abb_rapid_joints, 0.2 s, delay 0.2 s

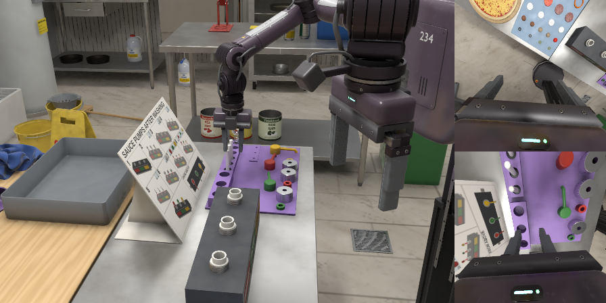R joints 99 87 -124 98 -65 -2 36, 367 -487 951, 0 1 -100, -90 44 0, 36. L joints -19 139 27 99 -81 45 123, 456 342 1297, 0 0 -100, 0 -100 0, 110. Torso joints 860. Base. Camera 774 817 1601, -26 -86 -44, -96 29 -2
T_ROB_R: MoveAbsJ [99.3,86.6,-124.1,97.8,-65.0,-2.5,36.5], vmax, fine, tool0;
T_ROB_R: g_MoveTo 35.8;
T_ROB_L: MoveAbsJ [-18.7,139.3,27.5,98.6,-81.0,45.3,122.9], vmax, fine, tool0;
T_ROB_L: g_MoveTo 110.0;
Set_torso [860.2];
Set_base [0.0,0.0,0.0];

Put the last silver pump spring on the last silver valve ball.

T_ROB_R: MoveAbsJ [95.6,91.7,-122.8,84.5,-62.6,2.5,19.6], vmax, fine, tool0;
T_ROB_L: MoveAbsJ [-18.8,139.4,27.5,98.6,-81.0,45.3,122.9], vmax, fine, tool0;
Set_base [0.1,0.1,0.0];
